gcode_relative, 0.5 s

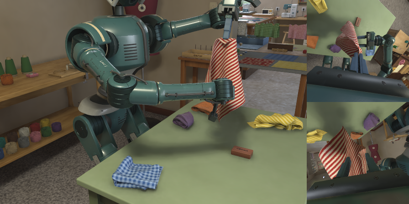R 457 5 996, -46 79 -40, -87 -50 -1, 44. L 465 78 1204, 3 -37 -93, 17 -91 37, 2. Base. Camera 849 -977 1362, -52 78 -35, 83 55 -2

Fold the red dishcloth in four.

T1 G91 G1 X-7.9 Y11.0 Z-7.2 A0.0 B0.2 C0.0 S43.9
T2 G91 G1 X0.0 Y0.0 Z0.0 A0.0 B0.0 C0.0 S4.1
